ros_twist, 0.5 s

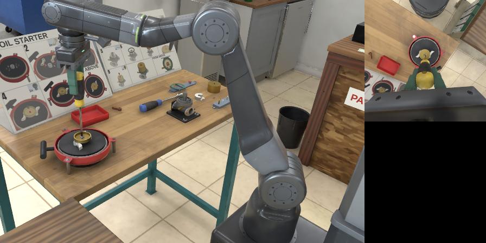R 583 265 232, 0 0 -100, -56 83 0, 31. Base. Camera -216 750 669, 56 -66 -50, -73 -68 8

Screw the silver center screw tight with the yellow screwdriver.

twist: {linear: {x: -0.010, y: 0.003, z: 0.001}, angular: {x: -0.01, y: -0.01, z: 2.15}}
gripper: {position: 0.022}
cmd_vel: {linear: {x: 0.000, y: 0.000}, angular: {z: 0.000}}
